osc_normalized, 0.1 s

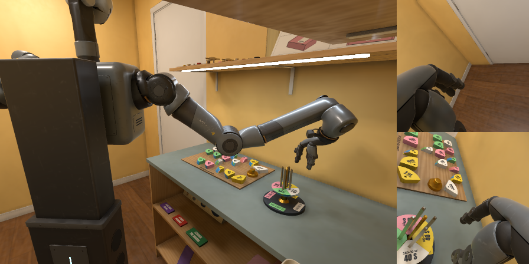R 146 -755 177, -1 -1 -100, 99 12 -1, 74, tips 17 36 123, 28 101 125, 6 153 101, -16 89 121. L 416 443 408, 0 -1 -100, -100 -1 0, 96, tips 17 13 122, 29 -106 123, 6 -107 125, -18 -107 121. Base. Camera -580 -383 495, 97 6 -25, 6 -100 -1

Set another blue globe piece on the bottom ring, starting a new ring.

[0.138, 0.083, 0.014, 0.002, 0.009, 0.037, -0.55, 0.000, 0.000, 0.000, 0.000, 0.000, 0.000, 0.000, 0.000, 0.000, 0.000, 0.000, 0.000, 0.000, 0.000, 0.000, 0.000, 0.000, 0.000, -1.00, 0.000, 0.000, 0.000, 0.000, 0.000, 0.000, 0.000, 0.000, 0.000, 0.000, 0.000, 0.000, 0.000, 0.000, 0.000]
